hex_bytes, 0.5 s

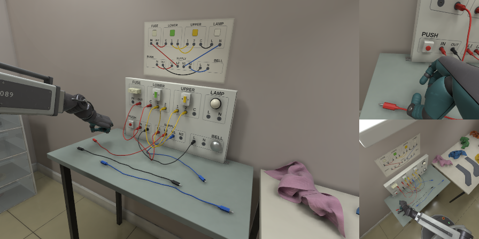R -378 337 796, -27 89 36, 80 0 60, 7, tips 18 29 104, 18 66 105, 6 36 87, -9 31 78, -19 32 70. Base. Camera 1191, 2 29 96, 100 -8 0

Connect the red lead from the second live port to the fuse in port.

7B6726A3F9CF81C656ED6800800800800800800800800800800800800800800800800800800
